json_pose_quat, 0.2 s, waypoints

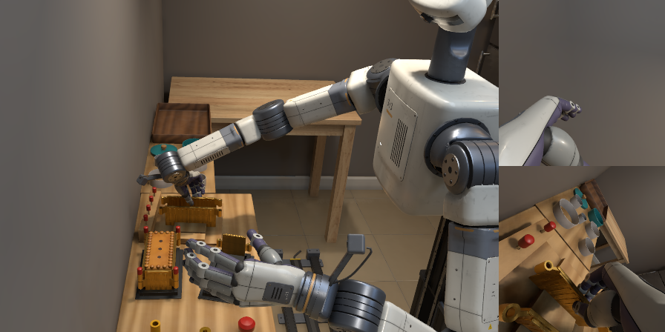R 560 -441 69, -34 -2 -94, -7 -100 4, 0, tips 17 45 123, 23 58 124, 5 58 126, -12 58 122, -27 63 109. L 517 317 474, 52 -85 3, -84 -52 -19, 96, tips 15 12 123, 21 -106 124, 4 -106 125, -13 -107 122, -28 -104 102. Base. Camera 575 958 953, -12 -87 -47, -99 11 6
{"right": {"position": [0.560, -0.441, 0.069], "rotation": [0.015, 0.984, -0.036, -0.173], "gripper": 0.000, "thumb": [0.017, 0.045, 0.123], "index": [0.023, 0.058, 0.124], "middle": [0.005, 0.058, 0.126], "ring": [-0.012, 0.058, 0.122], "little": [-0.027, 0.063, 0.109]}, "left": {"position": [0.517, 0.317, 0.474], "rotation": [0.292, 0.571, -0.396, 0.657], "gripper": 0.096, "thumb": [0.015, 0.012, 0.123], "index": [0.021, -0.106, 0.124], "middle": [0.004, -0.106, 0.125], "ring": [-0.013, -0.107, 0.122], "little": [-0.028, -0.104, 0.102]}, "base": [0.000, 0.000, 0.000]}

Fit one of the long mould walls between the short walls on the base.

{"right": {"position": [0.560, -0.441, 0.084], "rotation": [0.015, 0.984, -0.037, -0.173], "thumb": [0.019, 0.068, 0.111], "index": [0.021, 0.045, 0.119], "middle": [0.005, 0.054, 0.124], "ring": [-0.012, 0.053, 0.119]}, "left": {"position": [0.518, 0.317, 0.474]}}
